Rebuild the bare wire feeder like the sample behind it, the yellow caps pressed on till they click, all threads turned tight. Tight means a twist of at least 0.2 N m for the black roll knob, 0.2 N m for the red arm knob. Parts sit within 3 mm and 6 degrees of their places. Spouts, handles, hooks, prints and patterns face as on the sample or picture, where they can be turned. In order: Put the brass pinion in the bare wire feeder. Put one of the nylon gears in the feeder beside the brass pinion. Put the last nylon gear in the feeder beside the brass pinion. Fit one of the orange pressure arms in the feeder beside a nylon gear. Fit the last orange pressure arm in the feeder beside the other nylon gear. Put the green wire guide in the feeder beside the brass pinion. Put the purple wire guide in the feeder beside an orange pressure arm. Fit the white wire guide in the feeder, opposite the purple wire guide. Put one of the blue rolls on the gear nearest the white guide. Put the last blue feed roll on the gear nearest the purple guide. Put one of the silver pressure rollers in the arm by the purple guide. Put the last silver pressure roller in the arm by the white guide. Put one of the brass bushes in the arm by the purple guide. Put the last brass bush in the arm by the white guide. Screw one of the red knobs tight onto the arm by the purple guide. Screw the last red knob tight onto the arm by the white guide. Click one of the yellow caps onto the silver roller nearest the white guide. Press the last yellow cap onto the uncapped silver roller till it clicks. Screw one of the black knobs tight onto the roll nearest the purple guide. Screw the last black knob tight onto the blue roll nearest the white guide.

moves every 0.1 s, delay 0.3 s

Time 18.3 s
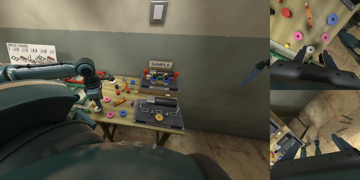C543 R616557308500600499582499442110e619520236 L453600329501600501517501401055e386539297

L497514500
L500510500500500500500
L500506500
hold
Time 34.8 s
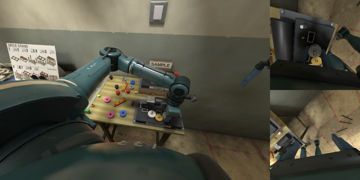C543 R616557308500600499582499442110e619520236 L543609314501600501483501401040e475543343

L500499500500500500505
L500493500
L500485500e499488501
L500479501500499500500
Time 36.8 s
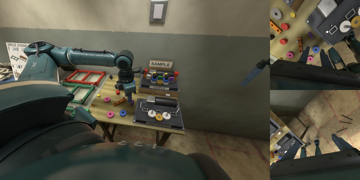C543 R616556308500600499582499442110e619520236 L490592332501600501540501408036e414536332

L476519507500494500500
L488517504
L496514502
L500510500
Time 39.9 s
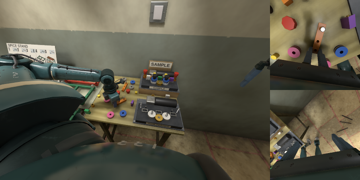C543 R616557308500600499582499442110e619520236 L469615338500600501555501417019e399541319

L528467494500518500500
Re500500499 L532473494500519500500e525493524
L534478493500519500500e529491525
L537481493500520500500e534489526
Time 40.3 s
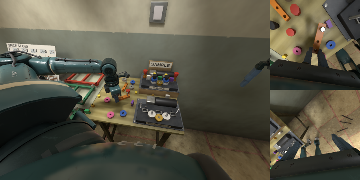C543 R616557308500600499582499442110e619520236 L476601337501600501538501407019e401540321

L539485492500519500500e536491525
L541491492500518499500
L541496492500517499500
L536504493500515500500
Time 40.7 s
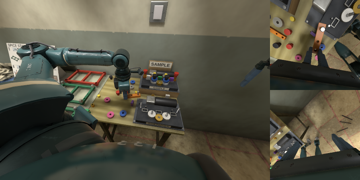C543 R616557308500600499582499442110e619520236 L490591334500600501510501400019e413536331

L528511494500511500500
L515514497500505499500
L506513499
L501510500
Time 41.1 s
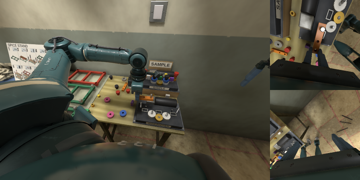C543 R616557308500600499582499442110e619520236 L506591331500600501486501401019e430534340

L500506500
L499503500
hold
L500500500
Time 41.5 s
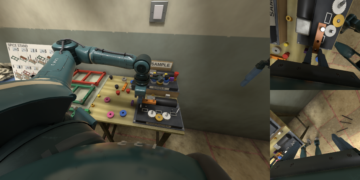C543 R616557308500600499582499442110e619520236 L509596330501600501484501401019e434536342

hold
L500500500
L500504500500501500500
L499508500
L500510500
L500510500
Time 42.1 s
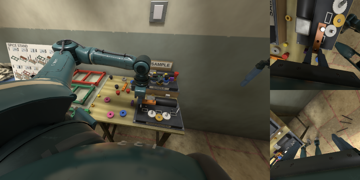C543 R616557308500600499582499442110e619520236 L509596330501600501484501401019e434536342

L500513500
L500516500
L500517500
L500515500
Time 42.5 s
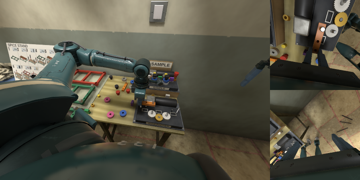C543 R616557308500600499582499442110e619520236 L509600330501600501483501401019e434538342

L500511500501500500500
L500508499
hold
hold
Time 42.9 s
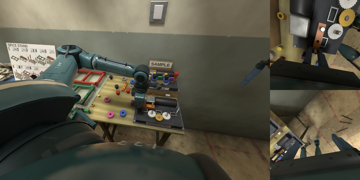C543 R616557308500600499582499442110e619520236 L509607330501600501483501401019e435541342

hold
L500501500499500500510
L500499500500500500505
L500493500500500500500
L500485500
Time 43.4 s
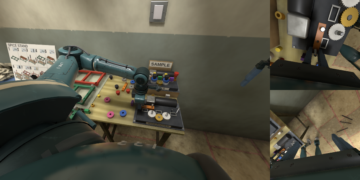C543 R616557308500600499582499442110e619520236 L509609330501600502483502401019e435541342

L501479500500501500500
L500477500500503500500e498488500
Re500498499 L499474503500508500500e497486499
L498473506500513500500
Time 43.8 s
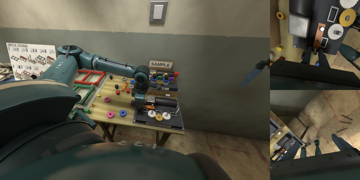C543 R616557308500600499582499442110e619520236 L509606330501600501483501401024e435540342

L495473510500517500500
L493475514500518500503
L491481518500518500500
L490486520499518500504
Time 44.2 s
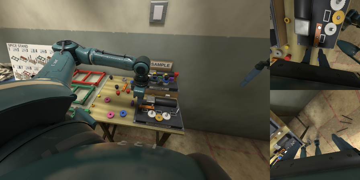C543 R616557308500600499582499442110e619520236 L508596331501600501473502404024e434536342

L489490522500519500500
L488493521500519500500
L488496522500519501500
L488498522500518501500
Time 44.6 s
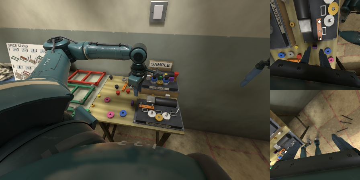C543 R616557308500600499582499442110e619520236 L505587338501600501448501414028e429533340

L489501522500519500500
L489502521501519500504
L489503521501519500500e494500497
L489503521500518500500e494498497
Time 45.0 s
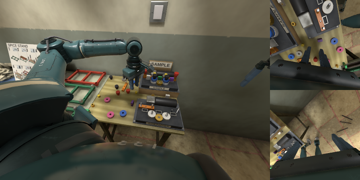C543 R616557308500600499582499442110e619520236 L500585348501600501427501431028e425534338

L489504521500518500500
L488506521500519500500
L488508521500519500500
L489508521500519500500
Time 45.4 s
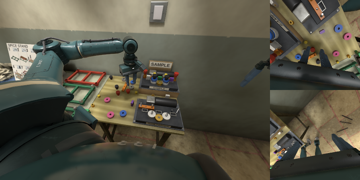C543 R616557308500600499582499442110e619520236 L495586357501600501411501454032e422534337

L489509521501519500500
L488510521501519500500
L488512521500518500500
L488514521500518500500
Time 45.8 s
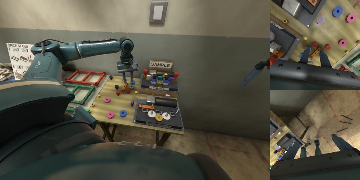C543 R616558308500600499582499442110e619520236 L490589365501600500402501479032e421536336

L489516520500518500500
L490517519501516500500
L492518515501513500500
L494517511500509500500
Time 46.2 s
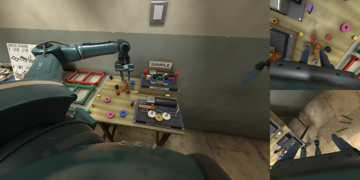C543 R616557308500600499582499442110e619520236 L485594374501600501400501506032e420537336

L497515506500505500500
L499513502
L500510500
L500506500
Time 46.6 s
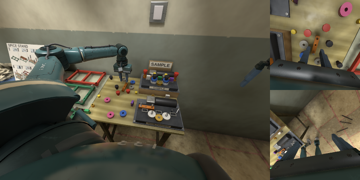C543 R616557308500600499582499442110e619520236 L482601381501600501403501525032e421540336

L500503500
hold
hold
hold
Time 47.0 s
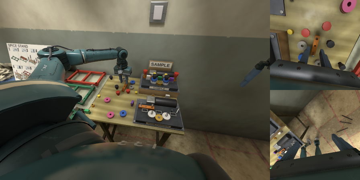C543 R616557308500600499582499442110e619520236 L482605382501600501404501527032e421541336

L500507499
L500515499e503500502
L500519500
L500517501
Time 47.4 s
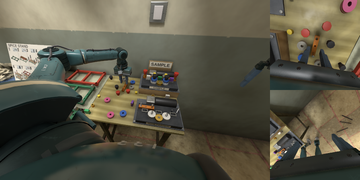C543 R616557308500600499582499442110e619520236 L482606382501600501404501527032e421541336

L499515500
L500510500
hold
hold
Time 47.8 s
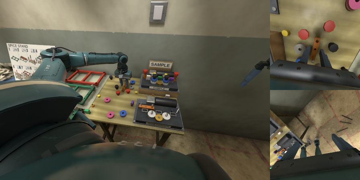C543 R616558308500600499582499442110e619520236 L482614382501600501404501527032e422542337

L500500500
L500500500500500500482
hold
hold
hold
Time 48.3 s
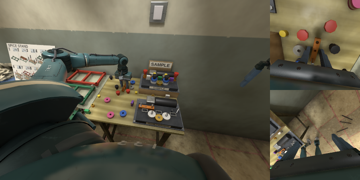C543 R616558308500600499582499442110e619520236 L482615382501600501404501527032e423543337

hold
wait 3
L501491499500498500507
L502481498500496500500
L507472494500491500500
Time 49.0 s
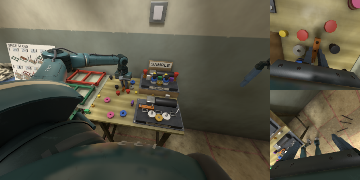C543 R616558308500600499582499442110e619520236 L482615382501600501404501527019e423543337

L513468490500487500500
L519468485500484500500
L524472481500482500500
L526476479500481500500
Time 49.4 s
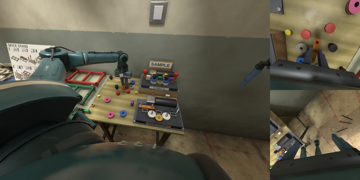C543 R616558308500600499582499442110e619520236 L483609380501600501402501520019e422541337

L528480478500481500500
L527484478500482500500e515492506
L527486478499482500500e515492506
L527488478499481499500e517492506
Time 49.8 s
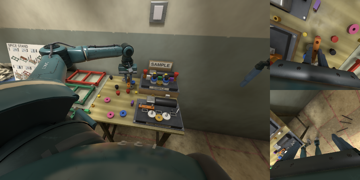C543 R616558308500600499582499442110e619520236 L492597373501600501400501495019e425538338

L527489478500481499500e518494506
L526490478500481500500
L526491479500481500500
L526493479500481500500
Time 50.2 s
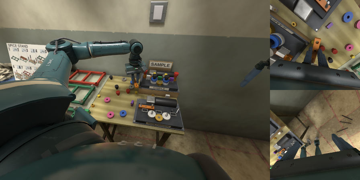C543 R616557308500600499582499442110e619520236 L503590364501600501405501469019e431535341

L527493479500482500500
L527494478500482500500
L528495477500481500500
L528496477500481499500e526495503
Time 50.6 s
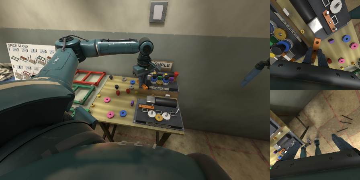C543 R616557308500600499582499442110e619520236 L514587354501600501417501444019e439533343

L528496477500481499500e527494502
L529497476500481500500e529495501
L530499476499481500500e533495499
L532501475500481500500e534497498
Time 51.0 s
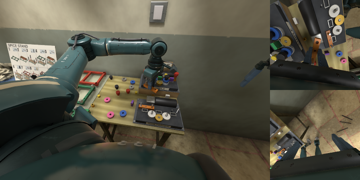C543 R616558308500600499582499442110e619520236 L526585345501600501435502424019e450532345

L532502474500481500500e534500497
L532505474500482499500e536501495
L531510475500484499500e536501493
L526514479500488500500
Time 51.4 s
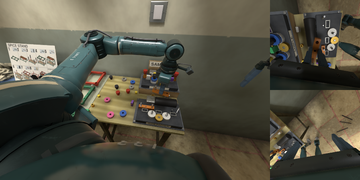C543 R616557308500600499582499442110e619520236 L539584335501600501458501409019e464530345

L519516485500492500500
L509516492
L503514497
L500509500
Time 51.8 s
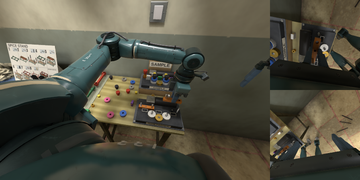C543 R616557308500600499582499442110e619520236 L551588324501600501480501402019e478531342

L500506500
hold
hold
hold
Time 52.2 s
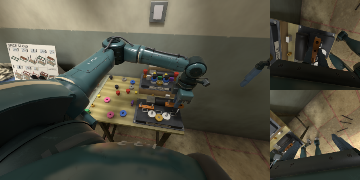C543 R616557308500600499582499442110e619520236 L554594322501600501483501401019e481534342

L499503501500499500500
L499507501
L499510501
L500511500
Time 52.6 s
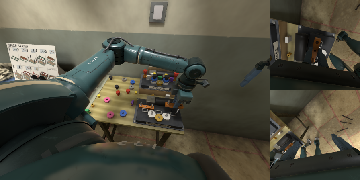C543 R616557308500600499582499442110e619520236 L554595322501600501483501401019e481534342

L500514500
L500517500
L500517500
L500515500
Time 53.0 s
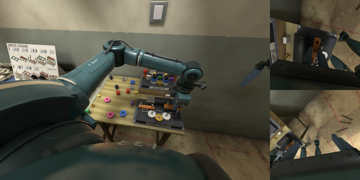C543 R616557308500600499582499442110e619520236 L554599323501600501484501401019e481536342

L500511500
L500507500
L500504500
hold
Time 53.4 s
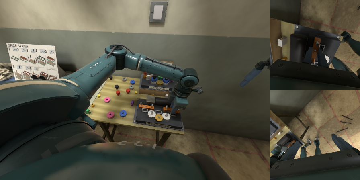C543 R616557308500600499582499442110e619520236 L554606323501600501484501401019e481540342

hold
L500501500500500500510
L500499500500500500505
L500493500
L500486500
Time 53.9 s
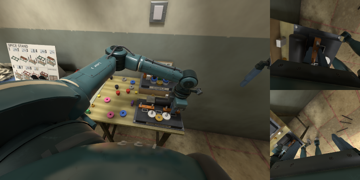C543 R616557308500600499582499442110e619520236 L554607323501600501484501401019e482541342

Re500500500 L499479500e498486501
L496475501
L484473501
L471474501
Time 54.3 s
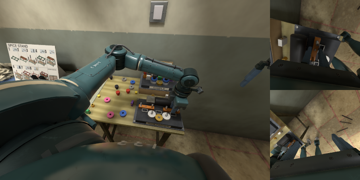C543 R616557308500600499582499442110e619520236 L554605323501600501484501401024e481540342

L458479502
L451484501500501501500
L447489501
L446492501e448495500
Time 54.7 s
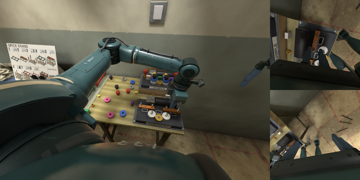C543 R616557308500600499582499442110e619520236 L547594323501600501484501401024e474534344

L445494501e445495496
L446496501499501500503
L445498501
L445499502
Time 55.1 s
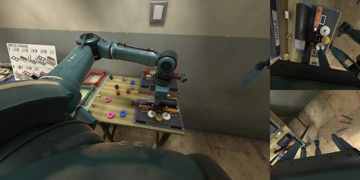C543 R616557308500600499582499442110e619520236 L526589324501600502483502402024e454531345

L446500502500501501500
L447501502
L446502503
L446503505
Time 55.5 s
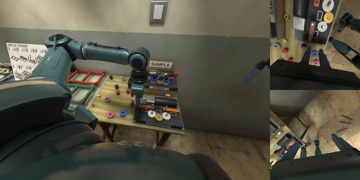C543 R616557308500600499582499442110e619520236 L503587324501600501482502402027e429532340

L447505506
L448506507500501501500
L447507505
L446508503500501500500
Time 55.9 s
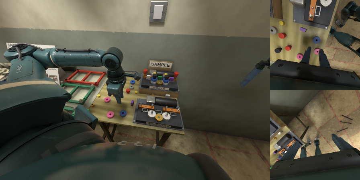C543 R616557308500600499582499442110e619520236 L480588326501600502481502402027e404536324

L447510499e472513436
L448513497
L452517494
L456521494
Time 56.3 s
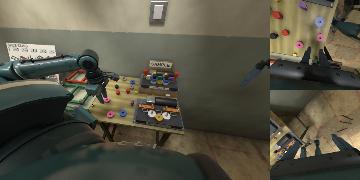C543 R616557308500600499582499442110e619520236 L458591327501600502480502402027e387540301

L467522496
L478522498e499500479
L489518500e500503491
L496514500
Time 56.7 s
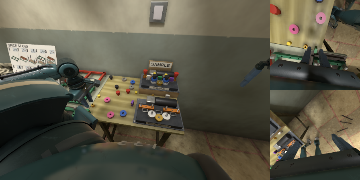C543 R616557308500600499582499442110e619520236 L438598326501600502480502402027e381544275

L499510500
L500507500
hold
hold
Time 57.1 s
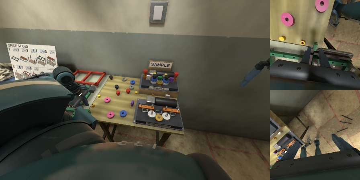C543 R616558308500600499582499442110e619520236 L431606325501600502480502402027e380544269

hold
L501507500
L501514500
L500515500
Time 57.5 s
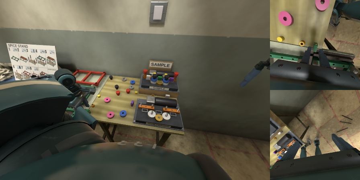C543 R616558308500600499582499442110e619520236 L431608325500600502480502402027e380544270

L500510500
hold
hold
L500500500
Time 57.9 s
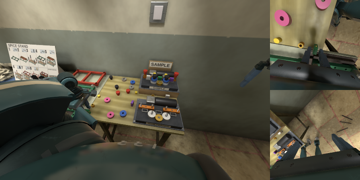C543 R616558308500600499582499442110e619520236 L432612325500600502480502402027e380544271

L500500500500501500481
hold
L500500500
hold
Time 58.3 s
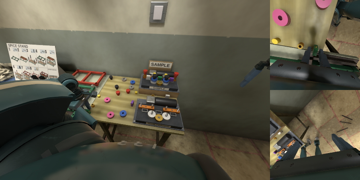C543 R616558308500600499582499442110e619520236 L432613325500600502480502402027e380544271

hold
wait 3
L501491500e500503498
L505480500e500503499
L515472500500499500500e501503509
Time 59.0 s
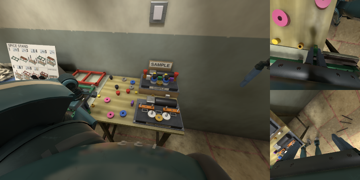C543 R616558308500600499582499442110e619520236 L432613325500600502479502402012e380543271

L526469501e502502523
L538471505
L546474508
L551480506499500500500
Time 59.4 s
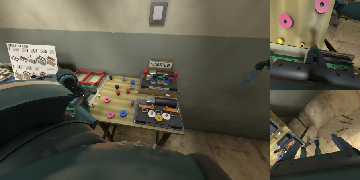C543 R616557308500600499582499442110e619520236 L434606325500600502479502402012e380544272

L554484503
L555487498500499499500
L555489494
L555491491500499499500
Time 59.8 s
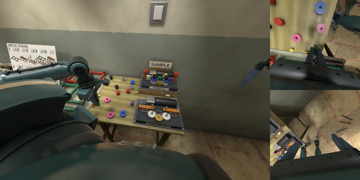C543 R616558308500600499582499442110e619520236 L452595327500600501480501402012e385543294

L555493490
L555495491500499500500e556486548
L555496493500499500500e560486541
L555498495e562487533
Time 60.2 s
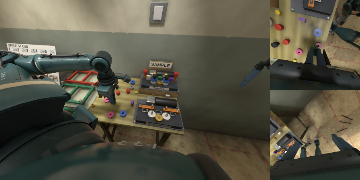C543 R616558308500600499582499442110e619520236 L475590325501600502481502402012e400538320

L556500496500499499500e561490526
L556502497e562493519
L556505498
L553509498
